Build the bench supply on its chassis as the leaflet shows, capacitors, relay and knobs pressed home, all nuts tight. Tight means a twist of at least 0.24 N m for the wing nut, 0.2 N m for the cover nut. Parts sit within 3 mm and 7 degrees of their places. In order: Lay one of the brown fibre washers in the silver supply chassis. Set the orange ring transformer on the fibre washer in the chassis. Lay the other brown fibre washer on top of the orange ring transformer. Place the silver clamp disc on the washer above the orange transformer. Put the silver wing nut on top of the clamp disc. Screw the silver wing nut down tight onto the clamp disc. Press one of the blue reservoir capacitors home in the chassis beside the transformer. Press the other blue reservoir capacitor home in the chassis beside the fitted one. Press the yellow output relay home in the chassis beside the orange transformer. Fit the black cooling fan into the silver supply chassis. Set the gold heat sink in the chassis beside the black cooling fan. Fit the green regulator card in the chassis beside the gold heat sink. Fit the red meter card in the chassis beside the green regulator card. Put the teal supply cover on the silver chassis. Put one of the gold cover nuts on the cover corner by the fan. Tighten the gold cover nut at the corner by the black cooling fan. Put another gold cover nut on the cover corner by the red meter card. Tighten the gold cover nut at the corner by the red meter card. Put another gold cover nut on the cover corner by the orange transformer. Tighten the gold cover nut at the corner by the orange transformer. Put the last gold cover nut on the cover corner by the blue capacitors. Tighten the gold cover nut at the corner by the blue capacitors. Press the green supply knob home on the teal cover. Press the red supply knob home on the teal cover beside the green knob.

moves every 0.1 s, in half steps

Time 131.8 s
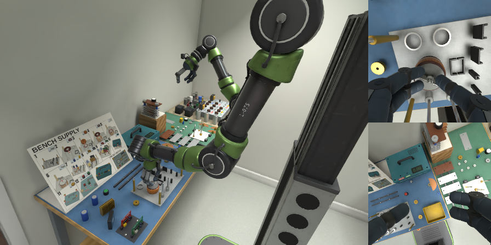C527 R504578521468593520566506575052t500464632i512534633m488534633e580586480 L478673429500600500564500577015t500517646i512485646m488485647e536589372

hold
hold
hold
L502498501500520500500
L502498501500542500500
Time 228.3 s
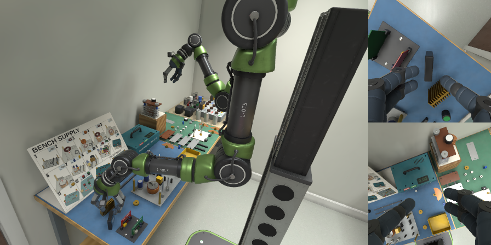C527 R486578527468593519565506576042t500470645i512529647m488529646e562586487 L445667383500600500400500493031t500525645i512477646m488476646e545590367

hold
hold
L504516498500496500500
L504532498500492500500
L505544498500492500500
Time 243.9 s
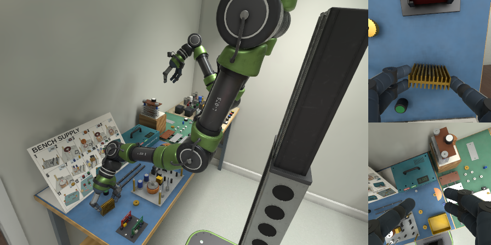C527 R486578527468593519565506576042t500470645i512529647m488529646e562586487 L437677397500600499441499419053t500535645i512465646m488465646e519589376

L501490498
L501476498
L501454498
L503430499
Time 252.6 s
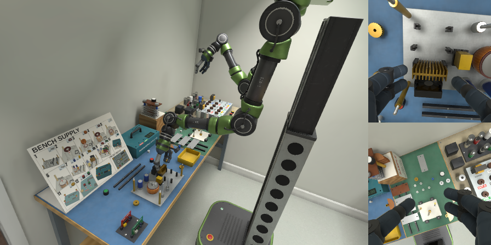C527 R532578597469593520566506575042t500470645i512529647m488529646e608586556 L487669457500600501455501411064t500541645i512460646m488460646e573590440

hold
hold
hold
hold
L509492492500490500500t500496500i500504500m500504500
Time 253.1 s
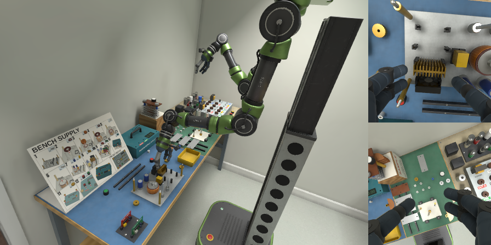C527 R532578597469593520566506575042t500470645i512529647m488529646e608586556 L487666457500600501455501411064t500541645i512460646m488460646e573591440

L519488483500476500500t500488500i500512500m500512500
L535490467500456500500m500512500
L547494453500438500500t500488500i500512500m500512500
L558496443498424499500t500489500i500512500m500512500
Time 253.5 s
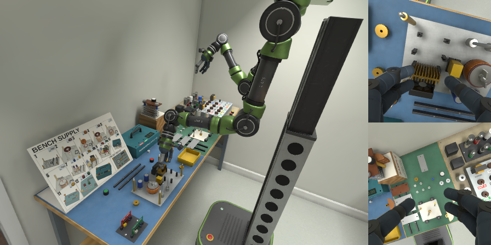C527 R532578597469593520566506575042t500470645i512529647m488529646e608586556 L492665453500600501473501404041t500529645i512471646m488472647e576591439

L563498437498418499500t500489500i500512500m500512500
L565500433498414499500t500495500i500504500m500504500
L565500433500414500500t500490497i500507498m500507498
L568500433501412498500t500498500i500503500m500503500
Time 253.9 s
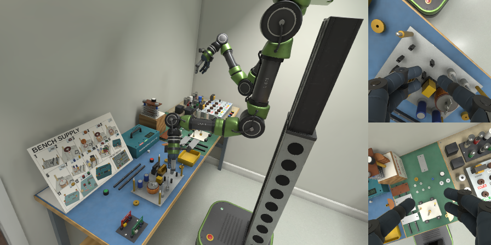C527 R532578597469593520566506575042t500470645i512529647m488529646e608586556 L501665442499600501519501402021t500519645i512481646m488481646e580591437

L567498434501414498500t500492497i500507498m500507498
L568500433502414501500t500480491i500517494m500517494
L568504433502416504500t500499500i500501500m500502500
L569506431503416506500t500491496i500509497m500509497
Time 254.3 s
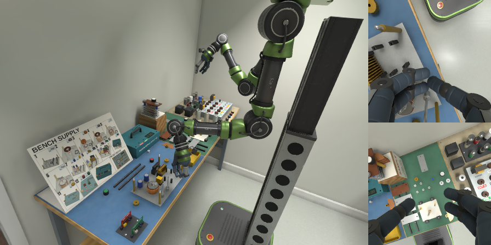C527 R532578597469593520566506575042t500470645i512529647m488529646e608586556 L510665433498600501558502419000t500505640i512492643m488492643e586591437

L570508429504418509500t500511506i500492504m500492504
L572508430503418511500i500494503
L571506432503416511500
L567506434501414510500
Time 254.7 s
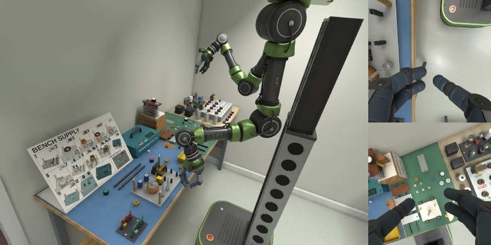C527 R532578597469593520566506575042t500470645i512529647m488529646e608586556 L521666422493600502588507453009t500513645i512487646m488487646e594590439

L562506439501414510500
L550506441501414510500t500501500
L536506445501412510500
L519506446500410509500
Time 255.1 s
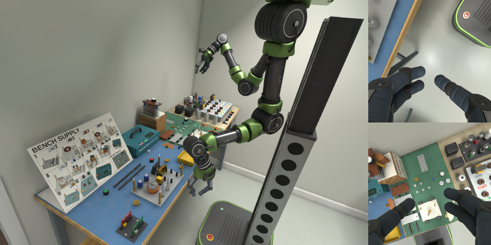C527 R532578597468593520566506575042t500470645i512529647m488529646e608586556 L531667410486599498599514506013t500516645i512485647m488485647e597589445

L504506452500410509500
L484506454501408507500
L467504456503408506500
L447500459505406503500
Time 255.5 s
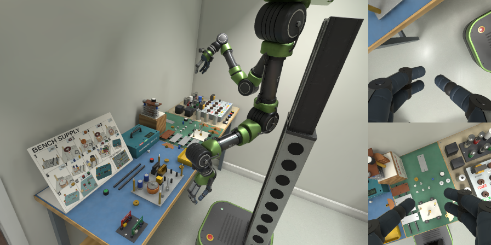C527 R532578597469593520566506575042t500470645i512529647m488529646e608586556 L529668403485598490583518553014t500516645i512485647m488485647e592589446

L435498461509406500500
L423492461514406496500
L418488458517410494500
L418482458522414489500
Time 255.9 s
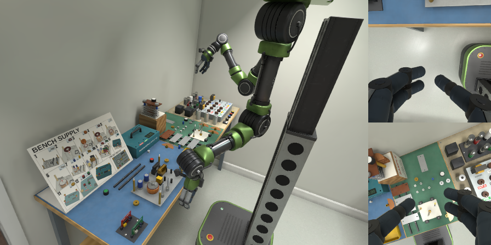C527 R532578597469593520566506575042t500470645i512529647m488529646e608586556 L518668397491599490545513588014t500516645i512485647m488485647e581591438

L419478456523418488500
L421480457521420491500
L421486457514418496500
L421492460507416499500
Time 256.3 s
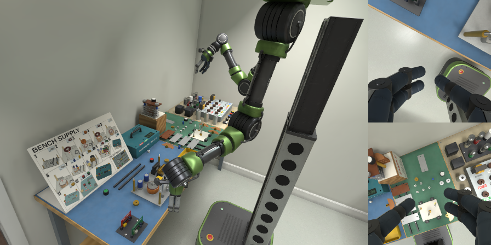C527 R532578597469593520566506575042t500470645i512529647m488529646e608586556 L505665390500600499502501600014t500516645i512485647m488485647e568590428

L420494462502414501500
L419496464500414500500
L417496464499412502500
L417498464499412502500
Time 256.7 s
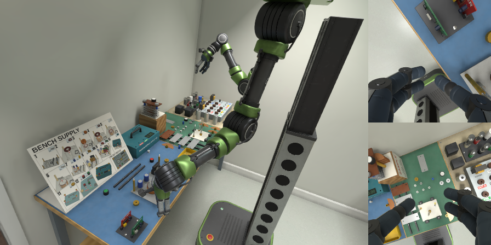C527 R532578597469593520566506575042t500470645i512529647m488529646e608586556 L491665384501600500455501589014t500516645i512485647m488485647e563588423

L418498465501412503500
L421498465501416503500
L425498467499420502500
L438498472499434502500
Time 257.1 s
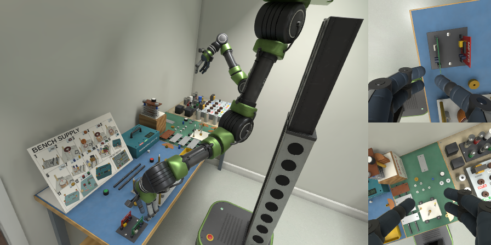C527 R532578596469593520566506575042t500470645i512529647m488529646e608586556 L478665378501600500419500559014t500516645i512485647m488485647e557586420

L454498479499452502500
L475496488499470502500
L490498494499486502500
L498496499
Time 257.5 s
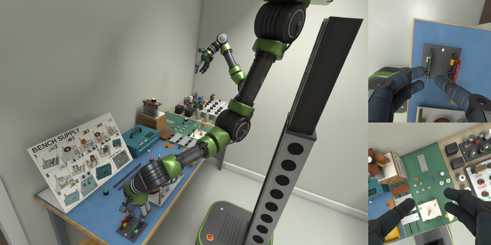C527 R532578596469593520566506575042t500470645i512529647m488529646e608586556 L472665376500600500408500540014t500516645i512485647m488485647e555585418

hold
hold
hold
hold
L505516503500504500500
